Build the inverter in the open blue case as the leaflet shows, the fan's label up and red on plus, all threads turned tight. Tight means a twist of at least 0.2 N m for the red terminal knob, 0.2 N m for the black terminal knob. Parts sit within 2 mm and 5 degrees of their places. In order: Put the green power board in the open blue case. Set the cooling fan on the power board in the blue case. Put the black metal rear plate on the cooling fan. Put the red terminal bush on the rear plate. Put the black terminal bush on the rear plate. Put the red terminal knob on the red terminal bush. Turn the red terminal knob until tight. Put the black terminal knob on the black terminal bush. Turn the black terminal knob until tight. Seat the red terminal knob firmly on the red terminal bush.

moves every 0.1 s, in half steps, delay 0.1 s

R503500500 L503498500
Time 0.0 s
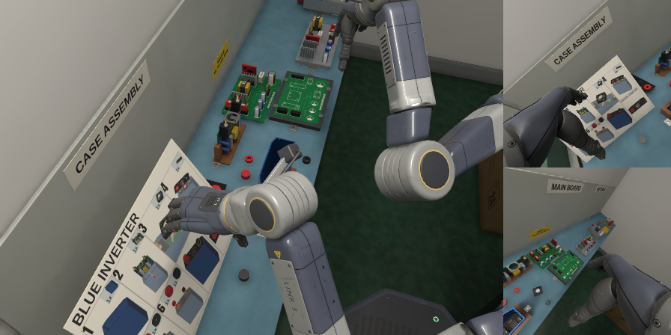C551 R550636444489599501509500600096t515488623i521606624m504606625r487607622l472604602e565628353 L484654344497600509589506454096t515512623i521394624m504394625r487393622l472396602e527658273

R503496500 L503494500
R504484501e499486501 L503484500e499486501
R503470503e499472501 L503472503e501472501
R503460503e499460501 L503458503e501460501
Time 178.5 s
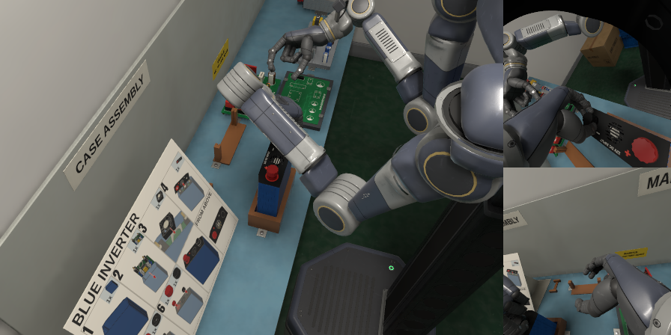C551 R523671468459564435415500553050t515514624i524579625m506580625r490540566l479539560e608672431 L521684421500600501413500450018t517470624i524437625m507436625r490457556l478458551e542664361

L501498501499550501500e421466483
L501498501499564501500e410452487
L499498499497572500500e406436500
L500500497497584500500e404418514
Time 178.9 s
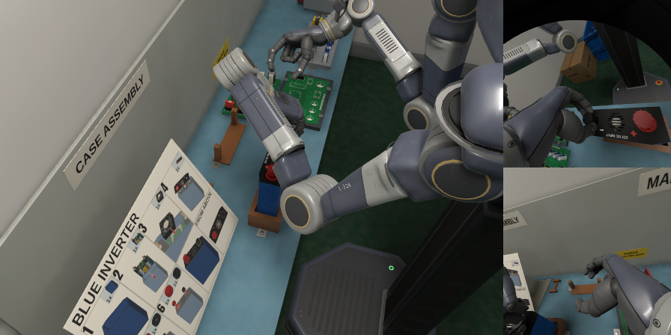C551 R523671468459564435415500553050t515514624i524579625m506580625r490540566l479539560e608672431 L521684422499600500400499493018t516469624i524437625m507436625r490457556l478458551e524655358

L500500497499596499500e411400531
L500498497499600499500e429392547
L500498500499596499500t498491497i500504499m500503499e455400554
L500498500500578500500t499497500i500501500m500501500e476424548
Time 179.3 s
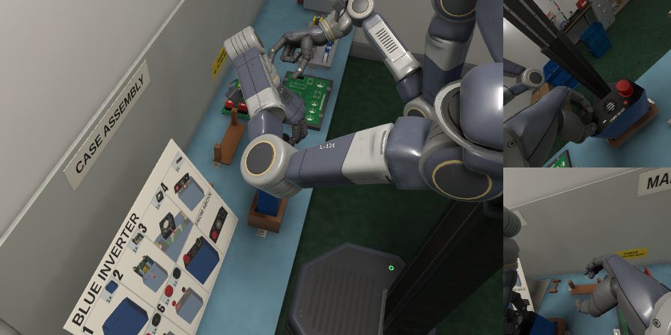C551 R523671468459564435415500553050t515514624i524579625m506580625r490540566l479539560e608672431 L521684422500600500421500561018t516469624i524437625m507435625r490457556l478458551e509633367

L501498499500558500500t500501500i500499500m500499500e489448536
L501498499500536500500t500503500i499498500m500498500
L501500499500518500500t500504500i499497500m500497500
L500500500500508500500t500505500i500496500m500496500
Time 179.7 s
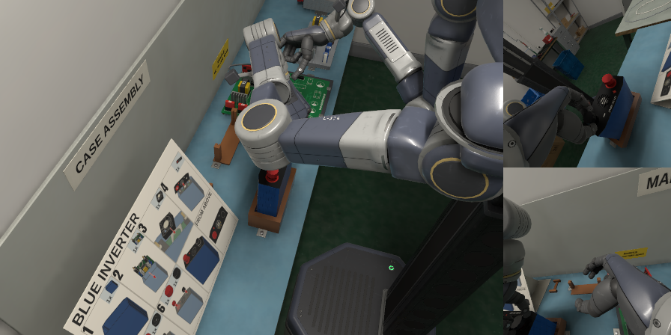C551 R523671468459564435415500553050t515514624i524579625m506580625r490540566l479539560e608672431 L521684422500600500443500582024t516472624i524433625m507433625r490457556l478458551e508627372

Lt499504500i500496500r500502503l500500503
L501498499t499503500m500498500r500502506l501502505
Lt499502500m500499500r500502505l501503506
Ll500501503
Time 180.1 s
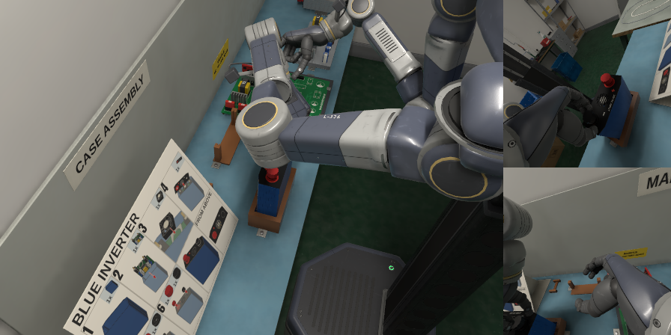C551 R523671468459564435415500553050t515514624i524579625m506580625r490540566l479539560e608672431 L521684422500600500444500583031t516476624i524430625m507430625r490460561l479460556e508627372

Lr500500502l500500502
L503498497501486501500r500500502l500500502e491490495
L503498497501464501500r500500502
L500498497500438500500r500500502
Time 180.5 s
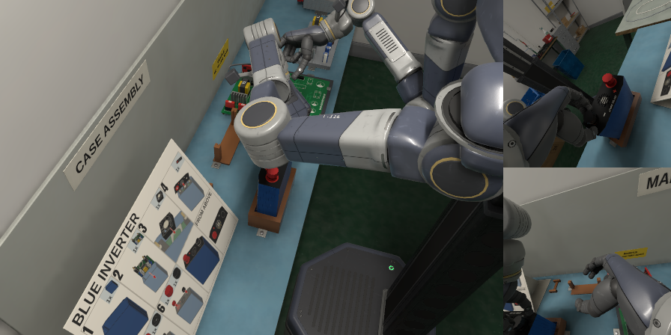C551 R523671468459564435415500553050t515514624i524579625m506580625r490540566l479539560e608672431 L521684422499600500434500575032t515477624i524430625m507430625r490460564l478460558e507626370

L501500496500412500500r500500502l501500501e487528440
L500500494500398500500r500500502
L500500494500394500500
L501498496500394500500l500501501e504548405
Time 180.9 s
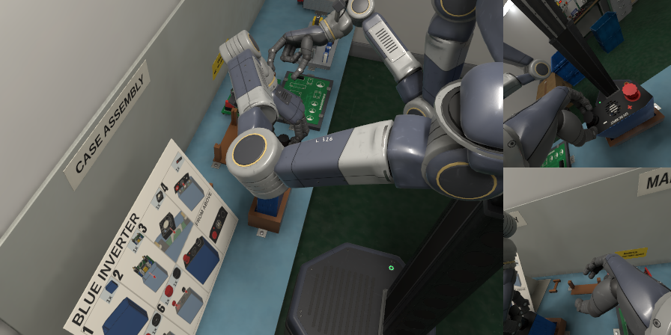C551 R523671468459564435415500553050t515514624i524579625m506580625r490540566l479539560e608672431 L521684421500600499401500513032t515477624i524430625m507430625r490460566l479460559e505634354

L503498497501396501500
L503500497501396501500
L503500497500394500500e539550409
L503498497500394500500
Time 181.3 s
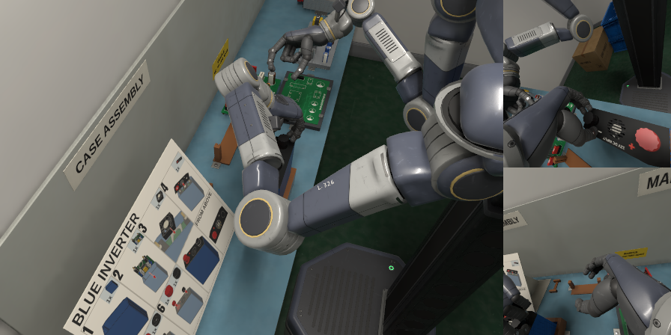C551 R523671468459564435415500553050t515514624i524579625m506580625r490540566l479539560e608672431 L521684421499600499421499438032t515477624i524430625m507430625r490460566l479461560e511645334

L503498497500394500500
L504500498500394500500
L504500498500394500500
L504498501501396501500
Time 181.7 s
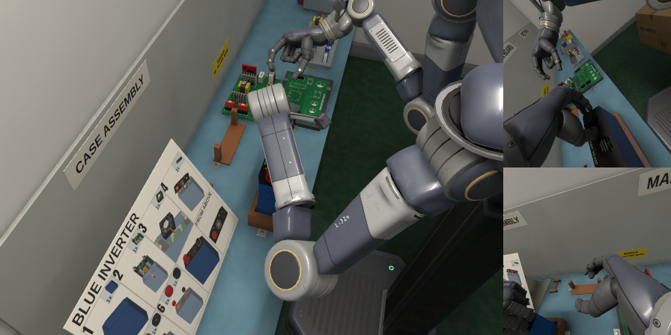C551 R523671468459564435415500553050t515514624i524579625m506580625r490540566l479539560e608672431 L521684421500600499489499401032t515477624i524430625m507430625r490460566l479461560e525657323

L503498500501396501500
L503500500499394501500
L503502500497392500500e547532555
L501502499497394500500
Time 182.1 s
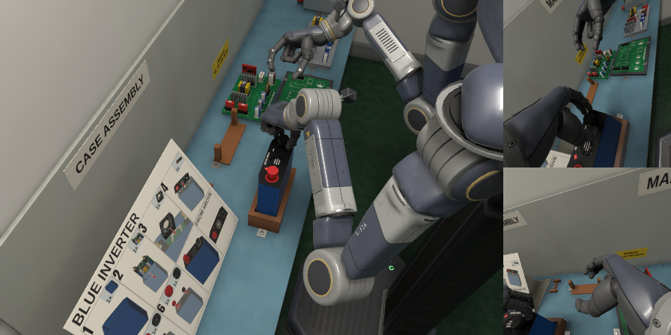C551 R523671468459564435415500553050t515514624i524579625m506580625r490540566l479539560e608672431 L521684421500600500555500417032t515477624i524430625m507430625r490460566l479461560e538665327

L501502499499394501500e492500578
L503502500499398501500
L503500500499404501500
L503498503499418501500e505492585
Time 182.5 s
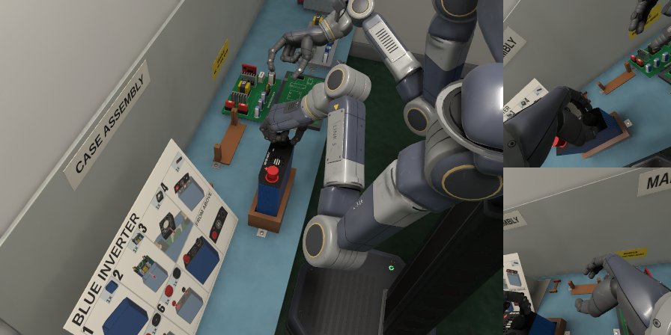C551 R523671468459564435415500553050t515514624i524579625m506580625r490540566l479539560e608672431 L521684421500600501599500488032t515477624i524430625m507430625r490460566l479461560e538665347

L504496504500446500500e550510561
L504498498499468499500e576520538
L501502493497478500500e574516525
L500502494499480501500e562508523
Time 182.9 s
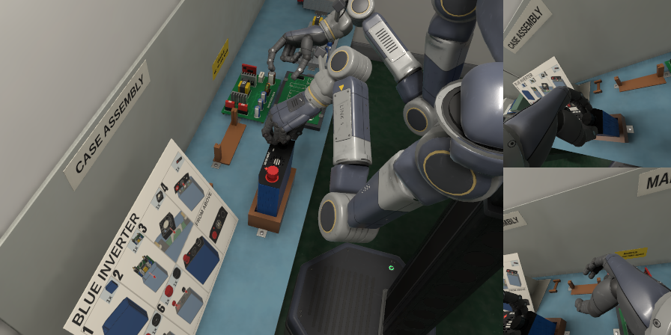C551 R523671468459564435415500553050t515514624i524579625m506580625r490540566l479539560e608672431 L522683422500600500598500519032t515477624i524430625m507430625r490460566l479461560e551668357

L500502497500480500500e554504524
L501502499500478500500e550500525
L501498499501478501500e545498527
L501498499501478501500e541496526
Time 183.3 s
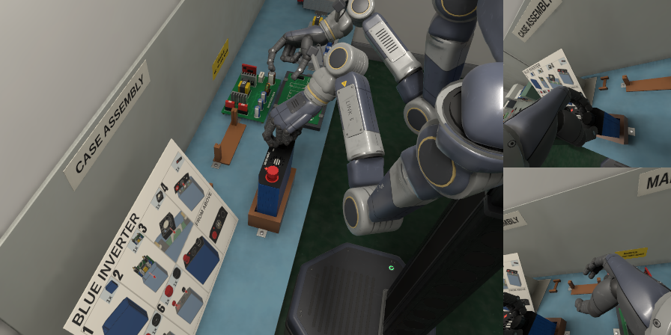C551 R523671468459564435415500553050t515514624i524579625m506580625r490540566l479539560e608672431 L521684422500600500594500534032t515477624i524430625m507430625r490460566l479461560e562668363

L500500497500480500500e537492528
L500498497500474500500t500496500i500505500m500505500e542488534
L501498499500462500500e554478548
L503500500500462500500t500496500i500505500e552474549
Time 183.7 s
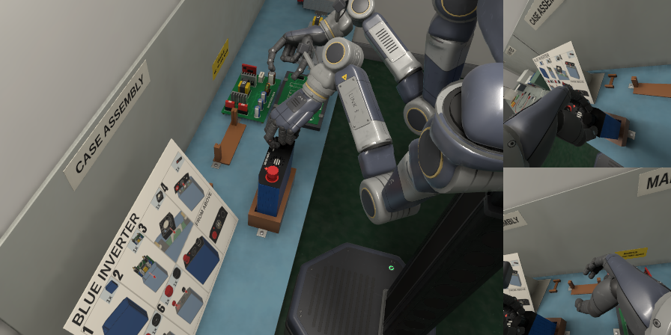C551 R523671468459564435415500553050t515514624i524579625m506580625r490540566l479539560e608672431 L521684422500600500584500554026t515474624i524433625m507433625r490460566l479461560e572665370

L504502498500484500500t500496500i500505500
L503500497500506500500i500505500m500501500e516498501
L501500496500514500500t499496500i500499500e514502494
L503500497500520500500t499500500i500502500
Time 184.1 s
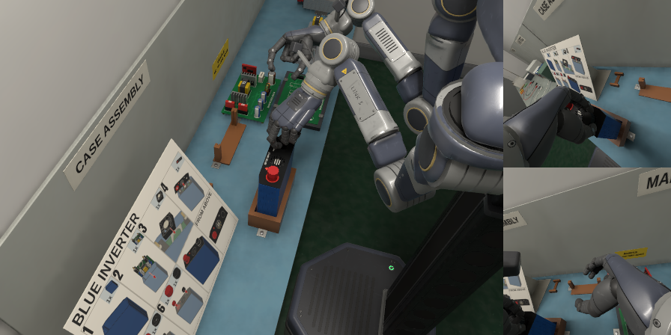C551 R523671468459564435415500553050t515514624i524579625m506580625r490540566l479539560e608672431 L521684422500600500583500556021t516471624i524436626m507433626r490460566l479461560e577664373

L501500499500534500500t500495499i499504499m499504499r500500499l500499499
L500500497500554500500t501491497i499509498m499506498r500500497l501500497
L501500496500578500500t501487496m499507497
L501500496500596500500r500500497l501500497
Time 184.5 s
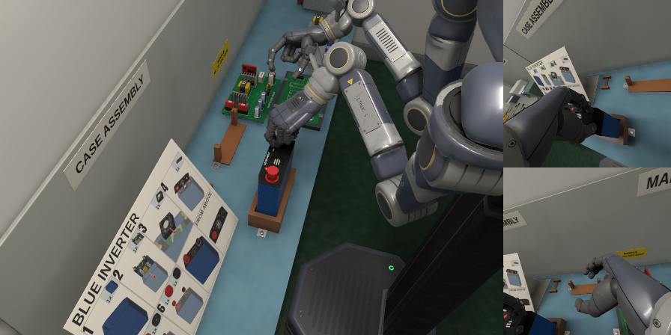C551 R523671468459564435415500553050t515514624i524579625m506580625r490540566l479539560e608672431 L521684422500600499598500519018t516469624i524437626m506435625r490460564l479461558e575669362

L501500496500602500500t500487496i499507498m500506498r500500497l501500497
L501500496501602499500r500500497
L501500496501602499500r500500497l500500498
L500500497500602500500t499487496r500500497l500500498
